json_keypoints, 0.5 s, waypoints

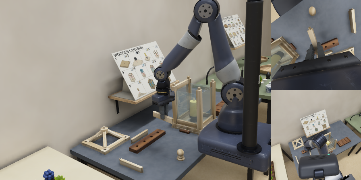R 367 113 905, 3 0 -100, 17 98 1, 13. Base. Camera -384 1112 1462, 65 -70 -31, -75 -65 -9
{"arm": {"points": [363.6, 112.9, 1025.2, 363.9, 97.3, 905.0, 369.6, 129.7, 905.3]}, "base": [0.0, 0.0, 0.000]}

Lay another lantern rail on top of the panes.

{"arm": {"points": [363.6, -38.2, 1127.0, 368.1, -49.0, 1007.2, 369.4, -29.0, 1007.1]}, "base": [0.0, 0.2, 0.000]}
